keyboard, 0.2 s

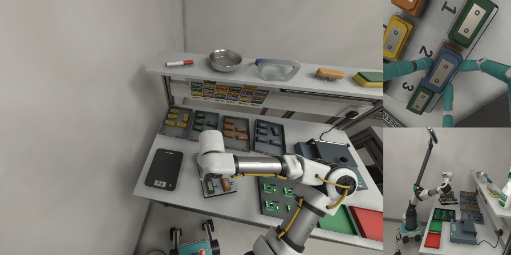R 66 659 192, 1 100 0, -98 1 -17, 35, tips 0 -28 199, 18 12 199, -18 12 198. Base. Camera 737, 0 82 57, 100 0 0

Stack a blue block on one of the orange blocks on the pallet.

> f4 w1 k1 x15
